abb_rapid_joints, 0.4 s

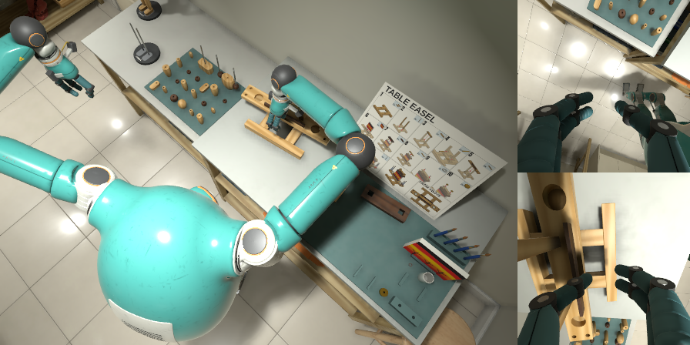R joints 118 60 -88 94 -75 83 74, 528 -147 138, -1 1 -100, -96 27 1, 31, tips 0 -25 145, 12 24 146, -12 24 147. L joints 81 121 -37 110 -59 104 -67, 341 441 302, 0 0 -100, 0 -100 0, 30, tips 0 25 146, 12 -23 147, -12 -23 147. Torso joints 416. Base. Camera -25 -278 1102, 33 13 -93, 32 -95 -2
T_ROB_R: MoveAbsJ [118.2,60.0,-87.6,94.4,-75.4,82.8,73.8], vmax, fine, tool0;
T_ROB_R: g_MoveTo 31.2;
T_ROB_R: Set_thumb [0.0,-24.7,145.2];
T_ROB_R: Set_index [11.5,23.5,146.5];
T_ROB_R: Set_middle [-11.5,23.7,146.6];
T_ROB_L: MoveAbsJ [81.5,120.8,-36.7,110.2,-58.9,104.1,-66.6], vmax, fine, tool0;
T_ROB_L: g_MoveTo 30.5;
T_ROB_L: Set_thumb [0.0,24.5,145.8];
T_ROB_L: Set_index [11.5,-23.0,146.8];
T_ROB_L: Set_middle [-11.5,-23.1,146.8];
Set_torso [415.9];
Set_base [0.0,0.0,0.0];

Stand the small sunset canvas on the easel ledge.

T_ROB_R: MoveAbsJ [117.7,74.8,-88.4,106.2,-73.3,80.6,71.3], vmax, fine, tool0;
T_ROB_R: g_MoveTo 31.4;
T_ROB_R: Set_thumb [0.0,-24.9,145.1];
T_ROB_R: Set_index [11.5,23.6,146.4];
T_ROB_R: Set_middle [-11.5,23.3,146.6];
T_ROB_L: MoveAbsJ [81.6,120.8,-36.6,110.2,-58.9,104.2,-66.6], vmax, fine, tool0;
T_ROB_L: g_MoveTo 30.3;
T_ROB_L: Set_thumb [0.0,25.1,146.1];
T_ROB_L: Set_index [11.5,-22.8,147.0];
T_ROB_L: Set_middle [-11.5,-22.8,147.0];
